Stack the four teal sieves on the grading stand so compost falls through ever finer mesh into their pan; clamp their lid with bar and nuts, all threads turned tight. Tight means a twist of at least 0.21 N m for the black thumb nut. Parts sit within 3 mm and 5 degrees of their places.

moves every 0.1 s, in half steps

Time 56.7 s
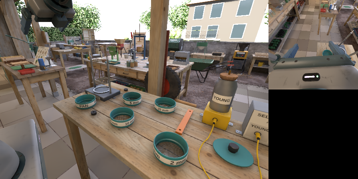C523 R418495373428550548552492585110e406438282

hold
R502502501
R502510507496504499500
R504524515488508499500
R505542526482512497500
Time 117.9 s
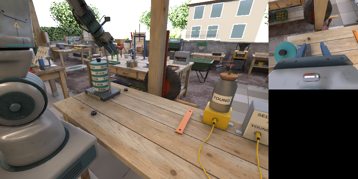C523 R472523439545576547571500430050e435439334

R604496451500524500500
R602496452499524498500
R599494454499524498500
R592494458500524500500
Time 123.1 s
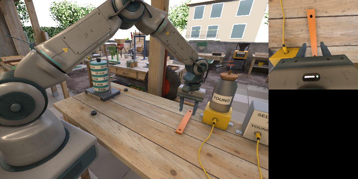C523 R563589380500600500419500559050e492480364

R500560500
R500550500
R500536500
R498526501
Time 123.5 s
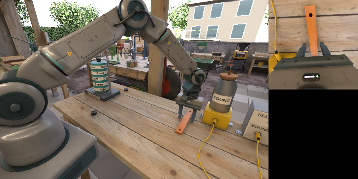C523 R563599380500600500419500559050e496486365

R498516501
hold
hold
R502498499500500500460
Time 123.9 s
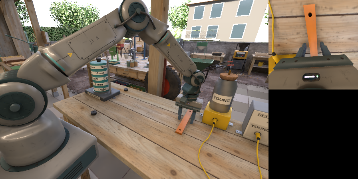C523 R563600380500600500419500559047e496487366

R502500499500500500460
R500500500500500500468
hold
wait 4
R500484500
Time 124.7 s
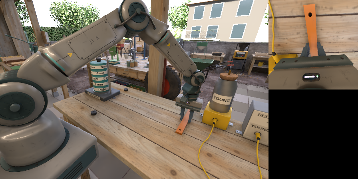C523 R563600380500600500419500559027e496487366

R497464502500498500500
R482436512500492500500
R460418524498486501500e451442506
R439418538498480501500e437436510
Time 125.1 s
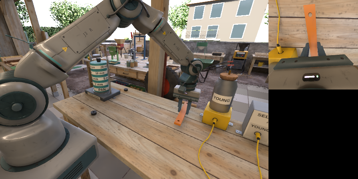C523 R558586384500600500415500553027e491479365

R425428547500476500500
R420434550500472500500
R419434551500472500500
R417436552500472500500
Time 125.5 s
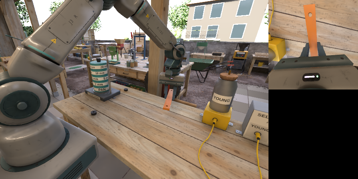C523 R543574393500600500407500537027e476466366

R417436552500472500500
R419436551499472503500
R420436550499472503500
R420436550500472500500
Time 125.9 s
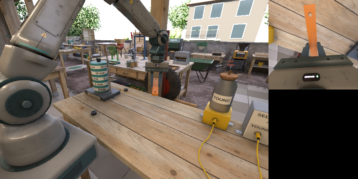C523 R526561403500600500402500518027e463456364

R418436549500472500500
R417436552500472500500
R419436551500472500500
R419436551500472500500
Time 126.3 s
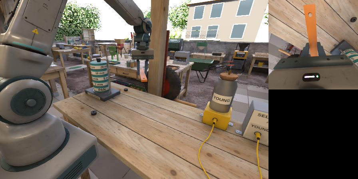C523 R507546415501600500400501494027e452450360

R419434551501472502500
R419436551501472502500
R419436551498472501500
R417438552498472501500
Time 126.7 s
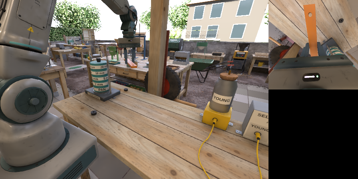C523 R490533426500600499403500474027e445447357

R415442553500472500500
R414450554500472500500
R409456555501472502500
R407466559501470502500
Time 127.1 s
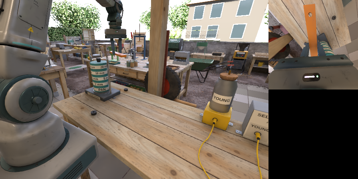C523 R471523437500600500411500455027e440446358

R407476559500470500500e474508526
R405484560500472500500e471512533
R404492561500472500500
R403496559501472502500
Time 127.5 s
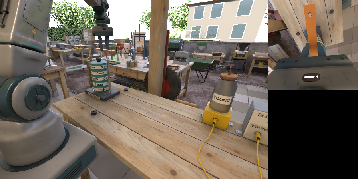C523 R451520450500600499422500437027e434449364

R407500559501472502500
R423504558500474500500
R445512555500476500500
R478516543501482502500
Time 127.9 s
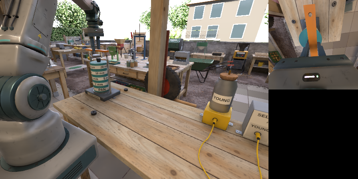C523 R437521461500600499434500425027e431454374

R503516529501488502500
R512510514
hold
hold
